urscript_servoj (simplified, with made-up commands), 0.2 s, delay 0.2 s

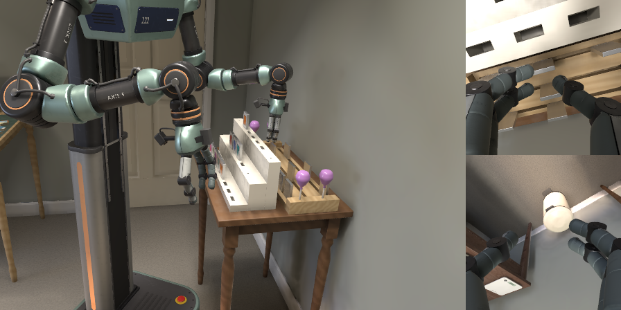R joints -8 32 120 30 -96 -75, 412 -338 265, 21 0 -98, 0 100 0, 56, tips 0 -37 145, 12 36 146, -12 36 146. L joints 4 12 100 13 -106 -74, 424 294 196, -5 -1 -100, -23 97 0, 20, tips 0 19 145, 12 -19 147, -12 -18 147. Torso joints 928. Base. Camera 692 -994 630, -28 89 -37, 94 33 6
right: servoj([-0.1459, 0.5632, 2.1006, 0.5254, -1.6710, -1.3007])
right: rq_move(141)
right: set_thumb([0.000, -0.037, 0.145])
right: set_index([0.012, 0.036, 0.146])
right: set_middle([-0.012, 0.036, 0.146])
left: servoj([0.0654, 0.2038, 1.7419, 0.2257, -1.8529, -1.2977])
left: rq_move(214)
left: set_thumb([0.000, 0.019, 0.145])
left: set_index([0.012, -0.019, 0.147])
left: set_middle([-0.012, -0.018, 0.147])
set_torso([0.928])
set_base([0.000, 0.000, 0.0000])

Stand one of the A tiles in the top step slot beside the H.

right: servoj([-0.1470, 0.5644, 2.1015, 0.5263, -1.6705, -1.2997])
right: set_index([0.012, 0.037, 0.146])
right: set_middle([-0.012, 0.037, 0.146])
left: servoj([0.1644, 0.2013, 1.4966, 0.2464, -1.7481, -2.1002])
left: rq_move(215)
set_base([0.000, 0.000, -0.0003])
